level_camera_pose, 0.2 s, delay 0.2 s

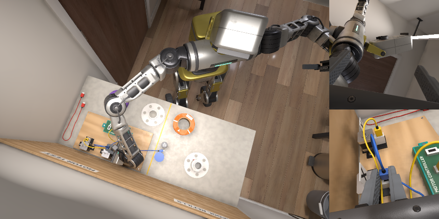R -305 1108 26, -78 56 28, 34 1 94, 16. L 623 774 350, -97 -23 -10, 25 -93 -28, 110. Base. Camera 1187, -1 98 21, 100 1 0
R424777256422556528534501594016 L656693337403477490525407472110 B500500500

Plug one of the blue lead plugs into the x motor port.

R424777256422556528534501594000
